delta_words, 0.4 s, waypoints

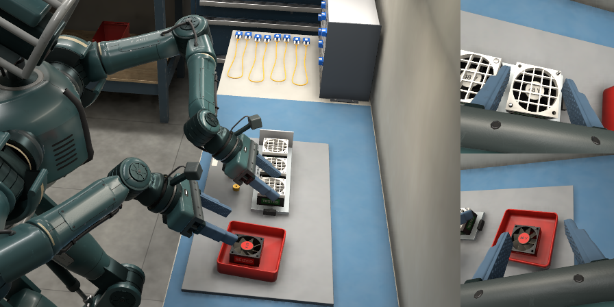R 11 782 884, 81 57 11, 14 0 -99, 68. L 116 858 1106, 76 64 -8, -10 1 -99, 68. Base. Camera 917, 1 58 82, 100 -2 0

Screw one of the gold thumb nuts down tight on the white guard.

R up 1 L left 22 up 27 away 8 tipnear 4 ccw 5 tipleft 8 B500500500
